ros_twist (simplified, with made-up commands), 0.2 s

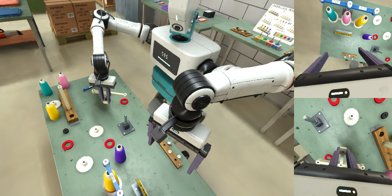R 433 -121 835, 0 0 -100, 77 -64 0, 25. L 409 390 1048, 0 0 -100, 34 -94 0, 128. Base. Camera 610 525 1499, -42 -58 -70, -84 53 6

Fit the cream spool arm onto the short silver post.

right_twist: {linear: {x: -0.037, y: 0.131, z: 0.061}, angular: {x: 0.00, y: -0.01, z: -0.71}}
right_gripper: {position: 0.000}
left_twist: {linear: {x: 0.000, y: 0.000, z: 0.000}, angular: {x: 0.00, y: 0.00, z: 0.00}}
left_gripper: {position: 0.128}
cmd_vel: {linear: {x: 0.000, y: 0.000}, angular: {z: 0.00}}
